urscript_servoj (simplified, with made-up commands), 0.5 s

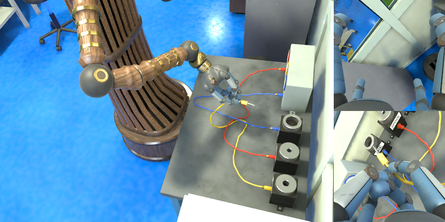R joints 64 69 -127 121 -1 -71 -83, 667 -287 220, 75 -14 -65, -64 11 -76, 0, tips 0 19 149, 10 0 176, 0 -24 109, -6 0 173. L joints 42 -1 -1 138 31 -88 64, 576 481 399, 83 5 -56, 5 -100 -1, 195, tips 0 110 179, 110 0 179, 0 -110 179, -110 0 179. Torso joints 517. Camera 886 -1081 1282, -36 49 -80, 90 41 -15
right: servoj([1.1251, 1.2119, -2.2137, 2.1071, -0.0116, -1.2416, -1.4476])
right: rq_move(255)
right: set_thumb([0.000, 0.019, 0.149])
right: set_index([0.010, 0.000, 0.176])
right: set_middle([0.000, -0.024, 0.109])
right: set_ring([-0.006, 0.000, 0.173])
left: servoj([0.7335, -0.0234, -0.0138, 2.4085, 0.5351, -1.5281, 1.1218])
left: rq_move(0)
left: set_thumb([0.000, 0.110, 0.179])
left: set_index([0.110, 0.000, 0.179])
left: set_middle([0.000, -0.110, 0.179])
left: set_ring([-0.110, 0.000, 0.179])
set_torso([0.517])

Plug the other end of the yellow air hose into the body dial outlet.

right: servoj([0.9136, 1.1158, -2.1893, 1.9868, 0.0154, -1.2382, -1.4735])
right: set_thumb([0.000, 0.023, 0.147])
right: set_index([-0.007, 0.000, 0.165])
right: set_middle([0.000, -0.026, 0.113])
right: set_ring([0.010, 0.000, 0.161])
left: servoj([0.7343, -0.0234, -0.0131, 2.4091, 0.5373, -1.5288, 1.1213])
